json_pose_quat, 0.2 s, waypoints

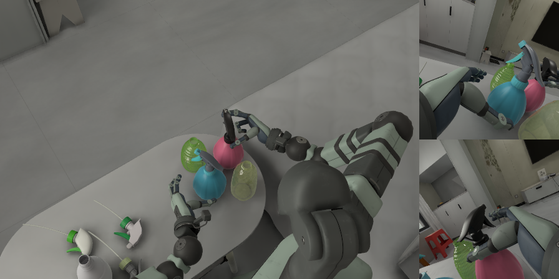R 461 -347 561, 61 78 -12, 79 -59 18, 81, tips 12 -11 103, 20 89 104, 5 90 106, -8 34 55. L 421 -162 519, 10 -92 -37, -99 -11 0, 81, tips 13 20 98, 18 -98 99, 4 -99 100, -10 -99 97. Camera 42 234 1624, 35 -41 -84, -76 -65 1
{"right": {"position": [0.461, -0.347, 0.561], "rotation": [0.233, -0.640, -0.388, -0.621], "gripper": 0.081, "thumb": [0.012, -0.011, 0.103], "index": [0.020, 0.089, 0.104], "middle": [0.005, 0.090, 0.106], "ring": [-0.008, 0.034, 0.055]}, "left": {"position": [0.421, -0.162, 0.519], "rotation": [0.375, 0.615, -0.554, 0.417], "gripper": 0.081, "thumb": [0.013, 0.020, 0.098], "index": [0.018, -0.098, 0.099], "middle": [0.004, -0.099, 0.100], "ring": [-0.010, -0.099, 0.097]}}

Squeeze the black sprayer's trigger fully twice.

{"right": {"position": [0.458, -0.350, 0.561]}, "left": {"thumb": [0.013, 0.019, 0.098], "index": [0.017, -0.099, 0.099], "middle": [0.003, -0.099, 0.100], "ring": [-0.010, -0.098, 0.097]}}
